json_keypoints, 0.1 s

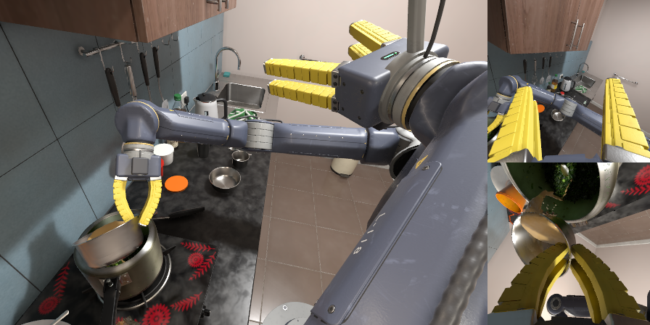R 665 162 336, -27 67 -69, -78 -57 -25, 2. L 387 36 703, 60 -80 -7, -74 -58 35, 110. Camera 401 407 782, 14 -77 -63, -96 -25 10
{"right": {"points": [697.9, 82.3, 419.7, 674.0, 168.6, 339.1, 656.9, 156.2, 333.7]}, "left": {"points": [315.2, 132.4, 711.8, 338.6, -1.3, 725.9, 434.6, 74.1, 680.9]}}

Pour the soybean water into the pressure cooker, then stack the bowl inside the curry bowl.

{"right": {"points": [702.7, 79.4, 416.7, 674.2, 167.5, 339.8, 658.2, 155.8, 335.0]}, "left": {"points": [315.2, 132.4, 711.8, 338.7, -1.3, 725.8, 434.7, 74.1, 680.7]}}
